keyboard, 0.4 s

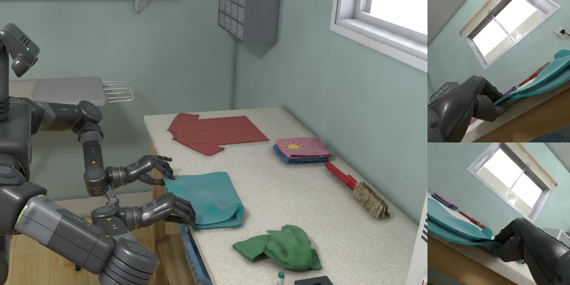R -42 749 1202, 80 56 24, 53 -83 16, 4, tips 16 34 126, 23 53 126, 4 52 126, -13 49 123, -28 49 109. L -112 759 1439, 83 50 25, -48 87 -14, 4, tips 15 -33 125, 23 -53 126, 3 -51 126, -13 -49 123, -28 -89 109. Base. Camera 1638, 1 40 92, 100 -3 0

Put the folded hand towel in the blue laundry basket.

R> d3 r8 x4 L> d2 r11 w2 k1 j1 x4 little 1 0 1
